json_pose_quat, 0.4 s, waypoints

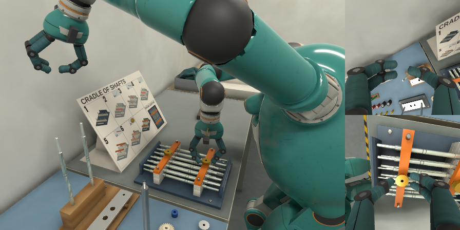R 283 171 90, 1 -1 -100, 98 18 1, 33, tips 0 -26 145, 12 23 146, -12 24 146. L 615 410 411, 51 10 -86, -43 -83 -35, 19, tips 0 18 129, 12 -17 131, -12 -17 130. Base. Camera 153 796 554, 34 -83 -43, -93 -38 1
{"right": {"position": [0.283, 0.171, 0.090], "rotation": [0.005, 0.639, 0.769, 0.001], "gripper": 0.033, "thumb": [0.000, -0.026, 0.145], "index": [0.012, 0.023, 0.146], "middle": [-0.012, 0.024, 0.146]}, "left": {"position": [0.615, 0.410, 0.411], "rotation": [0.119, -0.927, 0.261, -0.240], "gripper": 0.019, "thumb": [0.000, 0.018, 0.129], "index": [0.012, -0.017, 0.131], "middle": [-0.012, -0.017, 0.130]}, "base": [0.000, 0.000, 0.000]}

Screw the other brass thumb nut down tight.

{"right": {"position": [0.282, 0.171, 0.091], "rotation": [0.005, 0.206, 0.978, 0.002], "gripper": 0.036, "thumb": [0.000, -0.027, 0.146], "index": [0.012, 0.025, 0.146], "middle": [-0.012, 0.026, 0.147]}, "left": {"thumb": [0.000, 0.019, 0.129], "index": [0.012, -0.018, 0.131]}}
